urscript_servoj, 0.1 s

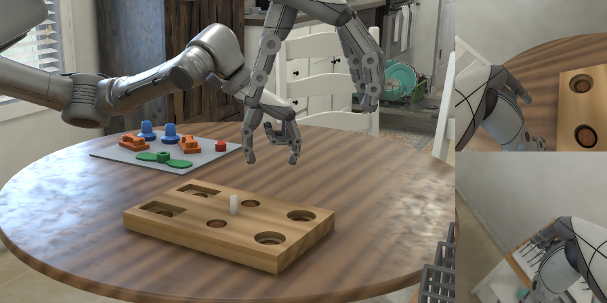R joints 84 93 -56 105 -102 91 -119, 562 -411 329, -1 0 -100, 87 -50 -1, 104, tips 9 -10 133, 25 112 135, 7 113 135, -11 113 131. L joints 59 27 -45 97 40 -83 40, 725 23 108, 0 0 -100, -92 40 -1, 39, tips 12 -13 134, 16 -89 135, 7 -47 80, -11 -43 71. Torso joints 600. Base. Camera 242 -993 470, 34 89 -30, 93 -36 -1
servoj([1.4602, 1.6233, -0.9717, 1.8331, -1.7721, 1.5896, -2.0838]) # right
rq_move(0) # right
set_thumb([0.009, -0.010, 0.133]) # right
set_index([0.025, 0.112, 0.135]) # right
set_middle([0.007, 0.113, 0.135]) # right
set_ring([-0.011, 0.113, 0.131]) # right
servoj([1.0341, 0.4670, -0.7869, 1.6843, 0.6972, -1.4450, 0.7063]) # left
rq_move(158) # left
set_thumb([0.012, -0.013, 0.134]) # left
set_index([0.016, -0.089, 0.135]) # left
set_middle([0.007, -0.047, 0.080]) # left
set_ring([-0.011, -0.043, 0.071]) # left
set_torso([0.600])
set_base([0.000, 0.000, 0.0000])

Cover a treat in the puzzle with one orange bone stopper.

servoj([1.4583, 1.6238, -0.9726, 1.8346, -1.7735, 1.5877, -2.0827]) # right
servoj([0.9892, 0.5636, -0.7559, 1.7528, 0.7262, -1.4547, 0.6999]) # left
rq_move(193) # left
set_thumb([0.014, -0.023, 0.134]) # left
set_index([0.016, -0.078, 0.135]) # left
set_torso([0.601])
